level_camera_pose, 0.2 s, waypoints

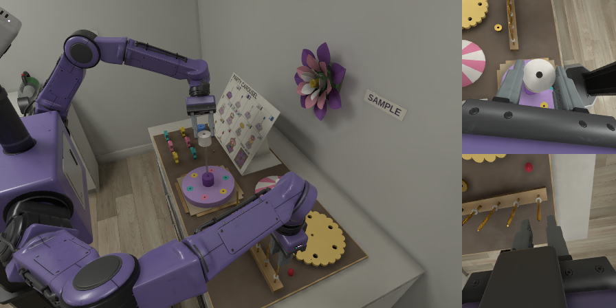R 114 585 339, 0 100 0, 40 0 -92, 24. L -91 486 709, 11 72 -69, -99 1 -15, 43. Camera 755, 0 63 78, 100 1 0
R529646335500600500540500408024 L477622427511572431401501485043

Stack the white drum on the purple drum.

L477632427511572431401501485033
